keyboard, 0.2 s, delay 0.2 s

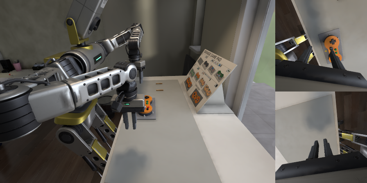R -49 348 440, 0 100 0, -100 0 9, 17. L -29 316 820, 0 100 0, 82 0 -58, 60. Base. Camera 470, -3 43 90, 100 7 0

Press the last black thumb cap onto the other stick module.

esc
